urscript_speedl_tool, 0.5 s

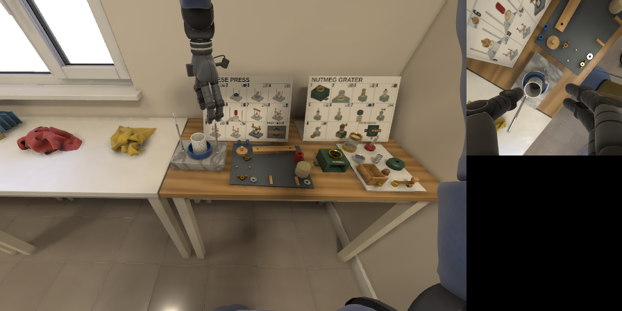R -89 287 546, -1 100 1, 48 1 -87, 76, tips 0 -50 177, 15 48 178, -15 48 178. Base. Head -6 42. Camera 1349, 0 68 74, 100 0 0

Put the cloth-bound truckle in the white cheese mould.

speedl(in_tool([0.167, 0.153, -0.013, 0.01, 0.01, 0.02]), a=5)
rq_move(127)
set_thumb([0.000, 0.000, 0.000])
set_index([0.000, 0.000, 0.000])
set_middle([0.000, 0.000, 0.000])
set_base([0.000, 0.000, 0.000])
set_head([0.00, 0.00])
